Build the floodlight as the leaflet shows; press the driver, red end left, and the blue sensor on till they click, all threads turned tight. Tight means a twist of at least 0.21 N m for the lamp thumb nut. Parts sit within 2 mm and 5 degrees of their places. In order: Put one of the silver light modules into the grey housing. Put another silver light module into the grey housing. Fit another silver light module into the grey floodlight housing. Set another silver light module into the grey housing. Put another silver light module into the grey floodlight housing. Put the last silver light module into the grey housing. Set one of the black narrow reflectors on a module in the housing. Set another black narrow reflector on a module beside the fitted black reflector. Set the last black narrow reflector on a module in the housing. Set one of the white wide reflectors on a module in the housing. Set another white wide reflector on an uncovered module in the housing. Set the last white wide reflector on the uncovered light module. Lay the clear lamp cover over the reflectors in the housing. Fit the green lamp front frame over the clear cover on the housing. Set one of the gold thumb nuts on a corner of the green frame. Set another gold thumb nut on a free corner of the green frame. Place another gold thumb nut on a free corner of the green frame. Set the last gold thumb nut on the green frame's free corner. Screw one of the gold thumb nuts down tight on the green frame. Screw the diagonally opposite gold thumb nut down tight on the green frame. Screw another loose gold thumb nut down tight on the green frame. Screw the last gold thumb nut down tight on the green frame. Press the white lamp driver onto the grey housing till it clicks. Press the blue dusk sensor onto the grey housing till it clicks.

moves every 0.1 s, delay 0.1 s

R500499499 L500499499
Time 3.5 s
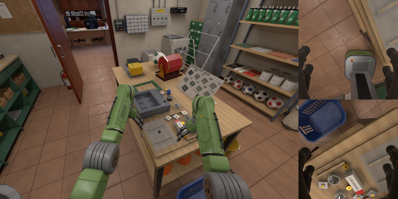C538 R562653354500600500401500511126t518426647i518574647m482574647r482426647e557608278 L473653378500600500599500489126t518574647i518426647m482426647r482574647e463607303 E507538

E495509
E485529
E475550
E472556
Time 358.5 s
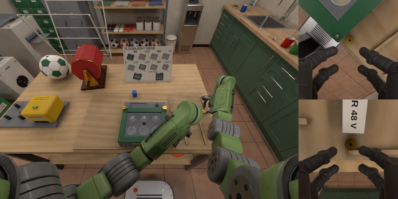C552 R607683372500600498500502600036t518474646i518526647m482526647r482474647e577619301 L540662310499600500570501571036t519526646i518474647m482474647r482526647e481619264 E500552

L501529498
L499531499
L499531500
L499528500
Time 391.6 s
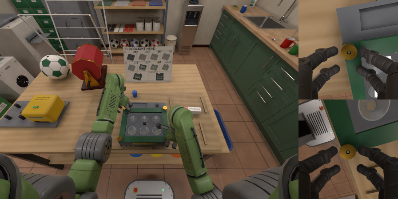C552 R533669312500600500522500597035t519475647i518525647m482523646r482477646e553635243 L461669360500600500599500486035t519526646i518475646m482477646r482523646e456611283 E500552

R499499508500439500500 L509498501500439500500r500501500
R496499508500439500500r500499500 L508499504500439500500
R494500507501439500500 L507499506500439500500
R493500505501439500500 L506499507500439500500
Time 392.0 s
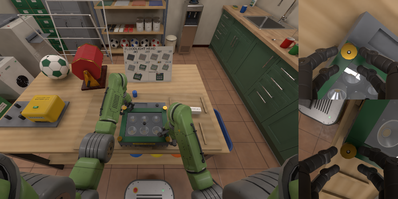C552 R533669315500600500452500588035t519475647i518525647m482525647r482476647e553631245 L464669361500600500584500555034t519525646i518475646m482476646r482524646e458615285 E500552

R492499503500439500500 L504499508500438500500
R491499502500439500500 L502500508500438500500
R490499499500439500500 L499499508500439500500
R490499497501439500500 L497499508501439500500
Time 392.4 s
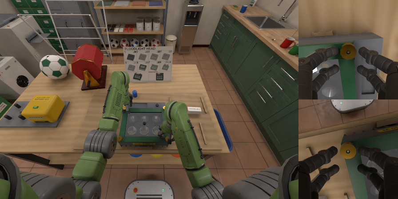C552 R529669318500600500400500508035t519475647i518525647m482525647r482475647e552626247 L467669365500600500499500600034t519525646i518475646m482476646r482525646e459618289 E500552

R491499495501438501500 L495499508501439500500
R492500493500438500500e501496497 L494500506500438500500
R494499491500439500500e501502497 L492499504500438499500e497503506
R496499491500439500500e502502496 L491499502500439500500e496503503
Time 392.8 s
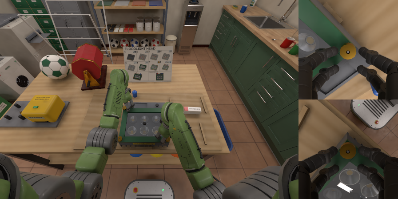C552 R526669316500600500432500427035t519475647i518525647m482525647r482475647e553623246 L465669368500600500422500562034t519525646i518475646m482476646r482525646e458621293 E500552

R497499490500439500500e502501494 L491498501500439500500e498500502
R499500489500439500500 L490499499500439500500
R502499489500439500500 L490499497500438500500
R504500490500439500500 L492500494500439500500
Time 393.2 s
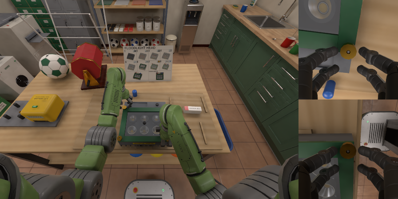C552 R524667313500600500502500400035t519475647i518525647m482525647r482475647e554622243 L462667369500600500401500489034t519525646i518475646m482476646r482525646e457621294 E500552

R505500491500439500500 L493500492500439500500
R507500493500438500500 L494500491500439500500
R509499494500438500500 L496499490500439500500
R510499496500439500500 L498499490500439500500
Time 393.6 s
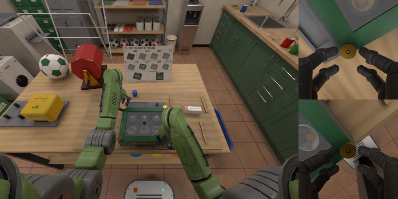C552 R526668309500600500586500448035t519475647i518525647m482525647r482475647e555616238 L458667367500600500456500410034t519525646i518475646m482476646r482525646e456625292 E500552

R510499498500439500500 L500500489500438500500
R510500501500439500500t500505500i500495500m500495500r500505500 L503500490500439500500t500495500i500504500m500504500r500496500
R509501503500439500500 L505500491500439500500
R506501503500452500500t500505500i500495500m500495500r500505500 L505500494500452500500t500495500i500504500m500504500r500496500
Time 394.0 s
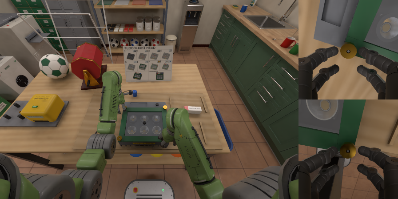C552 R531667309500600500594500533032t519476647i518524647m482524647r482476647e556616237 L458668363500600500541500409032t519524646i518476646m482476646r482524646e456630290 E500552

R503500501500475500500t500505500i500495500m500495500r500505500 L503500496500475500500t499500500i500504500m500504500r500496500
Rt499500500i500499500r500505500 Li500504500m500504500r500496500
Rt500511496i500484494m500485494r500515495 Lt500501500i500499500m500504500r500496500
Rt500521490i500470485m500473486r500527486 Lt500488496i500516495m500514495r500486495
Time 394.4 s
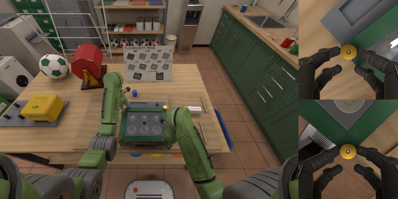C552 R532668310500600500571500570025t519480647i518521647m482517647r482482647e555616237 L459668361500600500577500436026t518521647i518480647m482482646r482519646e456632289 E500552

R498500498500513500500t500523490i500468484m500474486r500526486e500512502 L498499500500514500500t500476490i500531485m500528486r500472486
R495499496500537500500i500470486m500484492r500515492 L496499503500537500500t500470485i500539477m500534479r500466479
R492499495500554500500t500520492i500472488m500487494r500513494 L495499506500555500500t500474487i500536480m500521487r500478487
R491499496500561500500t500519493i500473489m500488495r500512495 L496499508500561500500t500475489i500534483m500519490r500481490
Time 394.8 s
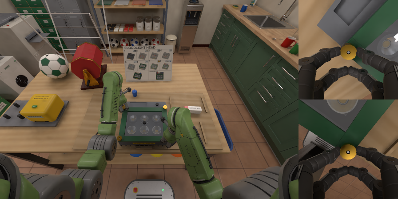C552 R531667309500600500585500552021t518482646i518519646m482505641r482494641e555619237 L458667362500600500559500419021t518518646i518482646m482495641r482505641e456631290 E500552

R491499498500562500500t500518493i500474489m500489495r500511495 L498499509500561500500t500478491i500531485m500516492r500483492
R491499501500562500500t500516494i500476491m500491496r500509496 L500499509500561500500t500479492i500529487m500514493r500485493
R491499503500561500500t500515494i500479492m500493497r500507497 L503499508500561500500t500480492i500527488m500513493r500487493
R492499504500561500500t500514495i500481493m500495498r500505498 L505499507501562500500t500482493i500525490m500511495r500489495
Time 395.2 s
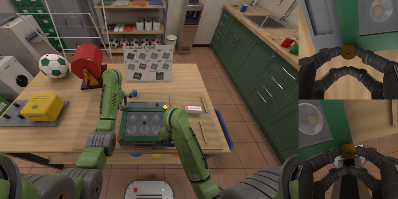C552 R528667309500600500594500467022t518481647i518519646m482505642r482494642e555625239 L457667366500600500475500403021t519518646i518482646m482495642r482505642e455627292 E500552

R493499506500561500500t500512496i500483494m500497499r500503499e495505511 L506499506501561500500t500484494i500523491m500508496r500491496
R495500507500562500500t500511496i500484494m500498499r500502499e496497509 L508499505500561500500t500486495i500521492m500507497r500493497e502493502
R497500508500562500500i499485494m500499499r500501499 L509499503500561500500i500519493m500505498r500495498
R499500508500561500500t500510497i499486495m500499500 L510499500500561500500t500488495i500518493m500504498r500496498
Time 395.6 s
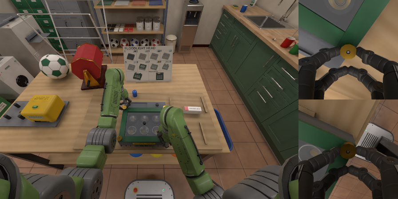C552 R525669311500600500534500406022t518481647i518519647m482506643r482493643e553628243 L460668369500600500409500458022t519519647i518481646m482494642r482506642e456624294 E500552

R502499508500561500500i499487496m500500501r500501500 L509500498501561500500t500489496i500516494m500503499r500497499
R504499508500562500500i499487496m500499500 L509500496501562500500m500502499r500498499
R505500507500562500500i499487495 L508499494500562500500t499490496i500515495
R507500505500561500500t501509497i499488496m500500499r500499500 L507499492500561500500m500502499r500498499
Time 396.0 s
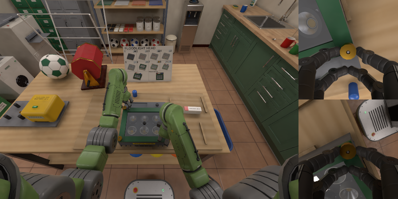C552 R525668315500600500458500409023t518481647i518519647m482507643r482492643e552632247 L463668369500600500406500534022t519518647i518481647m482494643r482506643e458622293 E500552

R508500504500561500500t501508497i499489496m500501500 L505500491500561500500t500490497
R509500502500561500500i499490497m500502501r500498501 L504499490500561500500
R509500499500561500500i499490497 L502499489500562500500
R510500497500561500500t500509497i499488496m500499500r500501500 L499500489500561500500
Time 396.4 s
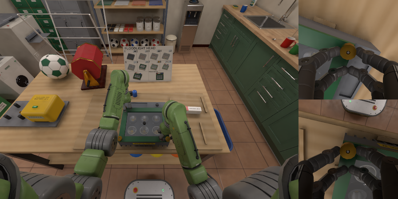C552 R528668317500600500401500487023t519481647i518519647m482508643r482491643e551634249 L466668366500600500478500598022t519519647i518481647m482493643r482507643e459619290 E500552

R509500495500561500500i499488496 L497500490500562500500
R508500493500561500500i499488496 L495500490500562500500t500491497i501513496m500501500r500500499
R506500492500562500500i499488496 L493500492500561500500i501513496m500499500
R505500491500562500500 L492500493500561500500i501512496r500501500
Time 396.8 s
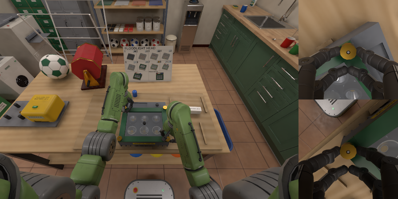C552 R532669316500600500427500568023t519481647i518520647m482507644r482492644e552634247 L466668362500600500562500578022t519519647i518481647m482493643r482507643e458617286 E500552

R503499490500561500500t500508497i499489496m500501500r500499500 L491500495500561500500i501513496r500499500
R500500489500561500500i499489496 L490500498500562500500t499490496i501515495m500502499r500498500
R499500492500548500500t500504499i499494499 L492500499500549500500t500495499i500507498m500501500r500499500
R499500496500525500500t500499500i500499500m500499500r500501500 L496500499500525500500t501500500i500500501m500500501r500501500
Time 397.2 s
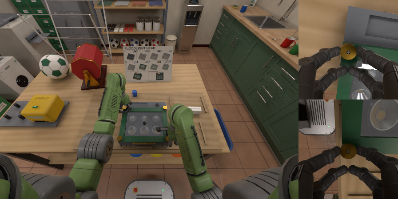C552 R534669313500600500507500600023t519481647i518520647m482508644r482491644e553634243 L462669360500600500600500502022t519519647i518481647m482492643r482507643e457614284 E500552

Rt500499500i500501500m500501500r500499500 Lt500501500i500499500m500499500
Rt500499500i500501500 L500500500t500501500i500498500m500498500r500502500
Rt500498500i500502500m500503500r500497500e501485496 Lt500502500i500498499m500497500r500503500e500489499
R500499499t500497500i500503500m500503500r500497500 Lt500503500i500497500m500496500r500504500
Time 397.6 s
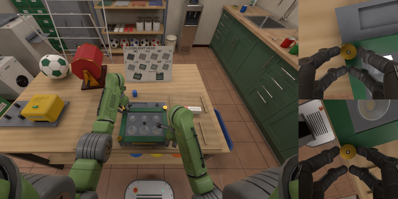C552 R533669312500600500528500596026t519479647i518521647m482508644r482491644e553634243 L461669360500600500598500480026t519521647i518479647m482492643r482508643e456613284 E500552

Rt500494500i500507500m500512502r500489502 Lt500506499i500495500m500489502r500511502
Rt500497499i500505499m500513502r500488502 L500499498t500503500i500497500m500488503r500512503
R500500499500500500500i500501499m500511502r500490502 Lt499501500m500490503r500510503
Ri500499500m500507502r500494502 Lm500494502r500506502
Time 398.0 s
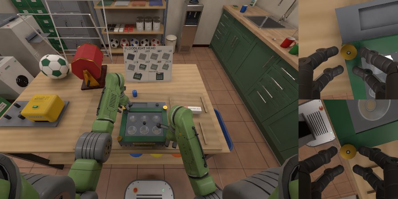C552 R533669312500600500528500596037t519474647i518526647m482518645r482482645e554630241 L461669361500600500598500480035t519526647i518475647m482482645r482518645e456611284 E500552

R500499501500487500500r500497501e500501501 L502499499500487500500m500496501r500504501e501496500
R501498505500463500500r500498500 L506499499500463500500
R500498508500446500500m500501500 L509498500500446500500
R499500508500440500500r500499500 L509499501500440500500
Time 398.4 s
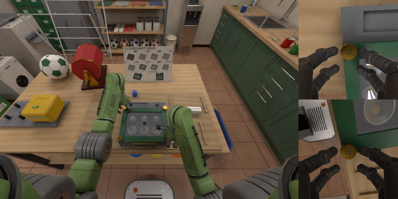C552 R533669313500600500505500600035t519475646i518526647m482524647r482476647e554630242 L462669360500600500600500503035t518525647i518475647m482476647r482524646e457611284 E500552

R496500508500439500500 L508499504500439500500
R494499507500438500500 L507500505500439500500
R493499505501439500500 L506499507500439500500
R492499503501439501500 L504499508500439500500
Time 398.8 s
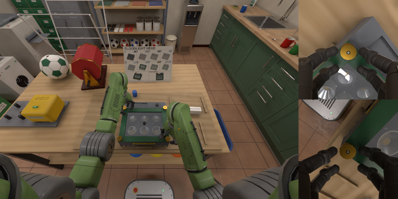C552 R532669316500600499434501575035t519475646i518525647m482525647r482475646e553626245 L465669362500600500570500572035t518525647i518475647m482475647r482524646e458615286 E500552

R491500501500439500500 L502499508500439500500
R490499499500439500500e499499504 L500499508500439500500e501505506
R490499497500439500500e499503502 L497499508500439500500
R491499495501438500500e500502500 L495499508500439500500e499503507
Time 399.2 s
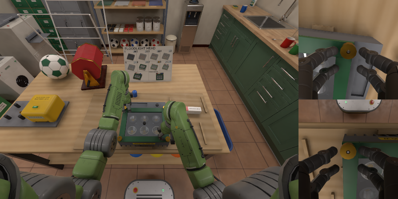C552 R529669317500600499400500497035t519475646i518525647m482525647r482475646e552623246 L467669365500600500489500599035t518525647i518475647m482475647r482524646e459618290 E500552

R492499493500438500500 L493499507500439500500
R494500491500439500500 L492499504500439500500
R496500490500439500500 L491499502500439500500
R497500490500439501500 L491499501500439500500
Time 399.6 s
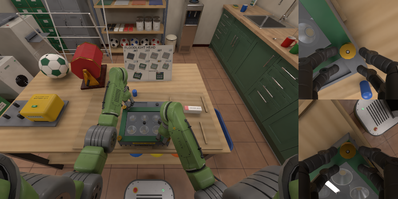C552 R525667315500600500449500414035t519474646i518525647m482525647r482475646e553620245 L464667369500600500411500545035t518525647i518475647m482475647r482524646e458618293 E500552

R499499490500439500500 L491500499500440500500
R502499489500439500500 L491500497500439500500
R504500490500439500500 L491499494500439500500
R506500491500439500500 L492499492500439500500
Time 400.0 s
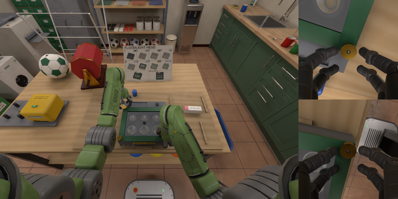C552 R525667311500600500535500406035t519474646i518525647m482525647r482475646e554616241 L460667369500600500409500459035t518525647i518475647m482475647r482524646e456622294 E500552

R507500493500439500500 L494500491500439500500
R509500494500439500500 L496500490500440500500
R510499496500438500500 L498499490500439500500
R510499498500438500500 L500499490500439500500
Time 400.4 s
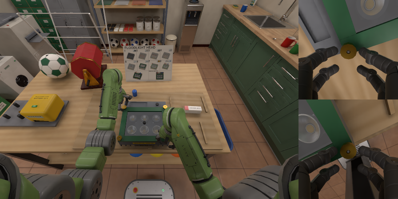C552 R528667309500600500595500468035t519474646i518525647m482525647r482475646e556616238 L457667366500600500473500404035t518525647i518475647m482475647r482524646e455626292 E500552

R509500501500439500500t500505500i500495500m500495500r500505500 L502500490500439500500t500494500i500505500m500505500r500495500
R509501503500439500500t500510500 L505501490499440500500
R507500503500451500500t500504500i500494500m500495500r500505500 L505500493499453500500t500494500i500505500m500506500r500495500
R503500502500475500500t500501500i500494500m500495500r500505500 L502499497500476500500t500495499i500506500m500505500r500495500
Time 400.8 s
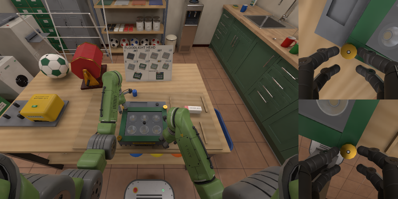C552 R531667309500600500590500543030t519477646i518523647m482523647r482477647e556616237 L458667363500600500548500413029t518522647i518477647m482478647r482522647e456631290 E500552

Rt500502499i500498499m500498499r500501499e499521504 Lt500493498i500508498m500507498r500494498
Rt500513495i500483493m500484493r500516494 Lt500484493i500521491m500519491r500481492
Rt500524490i500469484m500471485r500529485 L500499499500500500500t500476489i500531484m500528485r500473486
R500499499t500528486i500462479m500468481r500533481 Lt500479491i500527488m500519491r500481491
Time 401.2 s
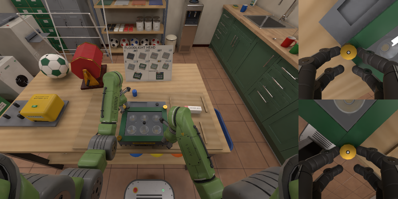C552 R532667310500600500571500570023t519481646i518520647m482515645r482485645e555616237 L459667362500600500574500432023t518519647i518481647m482489644r482512644e456632290 E500552

Rt500526488i500465481m500480489r500520488 Lt500482492i500524490m500509496r500490496
Rt500524489i500466483m500482491r500518491 Lt500483493i500522491m500507497r500492497
Rt500522490i500469485m500485493r500516492 Lt501484493i500520491m500506497r500494497
Rt500521491i500471486m500486493r500514493 Lt501485494i500519492m500505498r500495497
R500498500t500520492i500472488m500488494r500513494 Lt500486494i500518493m500504498r500496498
Rt500519493i500474489m500489495r500511495 Li500517493
Rt500518493i500475490m500490496r500510495
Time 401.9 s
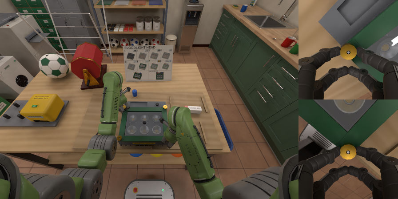C552 R532667310500600499571500570021t519482646i518519646m482505641r482494642e555616237 L459667361500600500574500432022t519519647i518481646m482494642r482507642e456632289 E500552

Rt500517493i500477490m500491496r500509495
R500499499501504500500t500515494i500480492m500494497r500506497e500505500 L499499500500504500500
R497499497501525500500t500514495i500482493m500496498r500505498 L497499503500525500500i500519493m500505498r500495498
R494499495500547500500t500513495r500504498e500525504 L495498505500547500500e498489502
R492499496500559500500i500483494m500497499e499525506 L496498508501558500500
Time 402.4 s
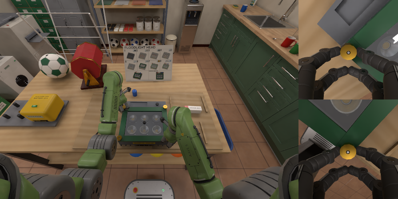C552 R532667310500600500580500560022t519481647i518519646m482506642r482494642e555617237 L458667362500600500564500423022t518519647i518481646m482494642r482507642e456631290 E500552

R490499498500562500500r500503499e499516506 L498499509501560500500t500485494i500519492m500506497r500494497
R490499500500562500500i500484494m500497499 L500498509500561500500
R491499502500561500500t500512496 L502498508500561500500
R492499504500562500500m500498499r500503499e497505509 L504498508500561500500e501495504
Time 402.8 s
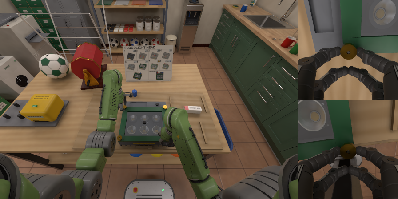C552 R528667309500600500597500478022t518481647i518519647m482506642r482493643e555626240 L457667366500600500483500401022t518519647i518481646m482495642r482507642e455626292 E500552

R493499505500561500500i500484494e497499508 L506499507500560500500
R494499506500562500500t500511496r500502499e497497509 L507499505500561500500e502494504
R496499508500562500500i500485494m500499499r500501499 L509498503500561500500
R498499508500561500500t500510496i500486495m500499500 L509498501500561500500
